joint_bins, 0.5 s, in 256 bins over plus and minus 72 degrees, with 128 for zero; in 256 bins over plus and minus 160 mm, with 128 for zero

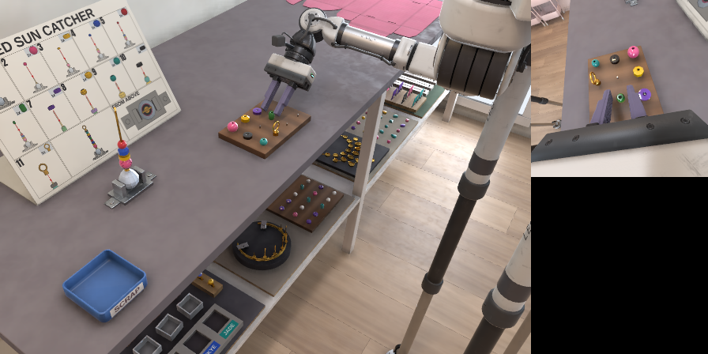R joints 110 59 -87 94 -73 87 -80, 577 -294 47, 33 67 -67, 89 -45 0, 27. Torso joints 663. Camera 448 711 696, 10 -75 -65, -99 -16 3

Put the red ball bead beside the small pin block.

116 131 133 139 128 121 148 62 127
